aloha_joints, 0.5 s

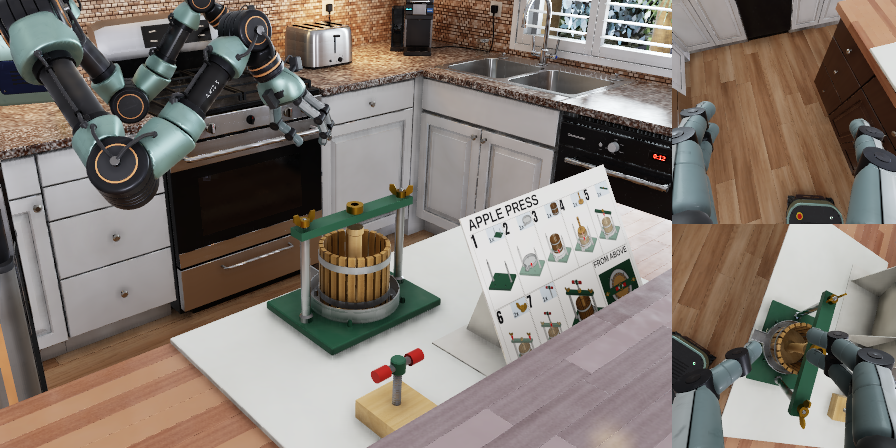R joints 19 44 123 47 -102 71, 524 -345 347, 50 6 -86, 61 -73 31, 44, tips 0 -31 145, 12 30 147, -12 30 147. L joints 26 5 121 4 -104 92, 596 261 366, 68 3 -74, 1 -100 -3, 126, tips 0 75 145, 12 -74 147, -12 -74 147. Torso joints 927. Base. Camera 131 -1554 746, 31 85 -42, 94 -35 0
[0.453, 0.092, 2.108, 0.062, -1.817, 1.599, 1.00, 0.000, 0.075, 0.145, 0.012, -0.074, 0.147, -0.012, -0.074, 0.147, 0.333, 0.768, 2.151, 0.828, -1.775, 1.232, 0.35, 0.000, -0.031, 0.145, 0.012, 0.030, 0.147, -0.012, 0.030, 0.147, 0.927, 0.000, 0.000, 0.000]

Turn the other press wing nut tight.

[0.454, 0.089, 2.109, 0.059, -1.818, 1.597, 1.00, 0.000, 0.075, 0.145, 0.012, -0.074, 0.147, -0.012, -0.074, 0.147, 0.328, 0.963, 1.949, 1.057, -1.772, 1.109, 0.35, 0.000, -0.030, 0.145, 0.012, 0.030, 0.147, -0.012, 0.030, 0.147, 0.927, 0.000, 0.000, 0.000]
